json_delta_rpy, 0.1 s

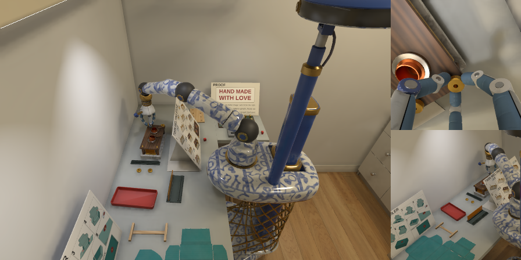R 579 -359 101, 0 0 -100, 36 -93 0, 20, tips 0 -18 147, 15 8 146, -16 9 146. Base. Camera 308 827 993, -1 -78 -62, -100 1 1

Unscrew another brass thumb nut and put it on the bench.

{"arm": {"position": {"x": 0.2, "y": -0.8, "z": 0.2}, "rotation": {"roll": 0.0, "pitch": 0.0, "yaw": 11.9}, "grip": 0.04}}
